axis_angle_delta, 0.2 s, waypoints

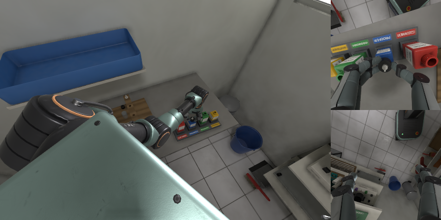R 375 -404 368, 0 0 -100, 0 100 0, 126, tips 0 -75 146, 12 74 147, -12 74 147. L 569 210 117, 1 0 -100, -71 71 -1, 20, tips 0 19 145, 12 -18 146, -12 -19 146. Base. Head 40 55. Camera 109 44 875, 44 37 -82, 64 -77 0

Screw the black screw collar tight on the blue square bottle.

right position: 0.0 0.0 0.0; rotation: -0.49 -0.87 0.00 0.1; index: 0.0 0.0 0.0; middle: 0.0 0.0 0.0
left position: 0.1 0.0 0.0; rotation: 0.01 0.01 -1.00 28.8; gripper: 0.6; thumb: 0.0 -1.4 -0.6; index: 0.0 1.0 -0.3; middle: 0.0 1.3 -0.4
base: 0.0 0.0 0.0
head: -0.1 0.0
